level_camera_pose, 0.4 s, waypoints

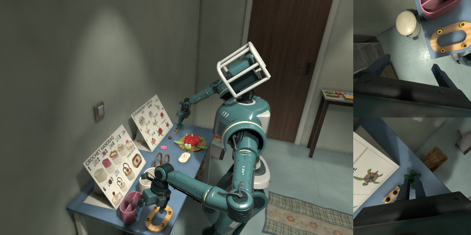R 48 946 1833, -23 92 30, 78 -1 62, 14. L -98 814 742, -29 95 -10, 76 30 58, 110. Base. Camera 1003, 1 45 90, 100 -2 0
R512736708477592530578499562014 L476704436471595490576530558110 B500500500

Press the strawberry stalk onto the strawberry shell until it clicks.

R522723675493594534598499522000 L476704435
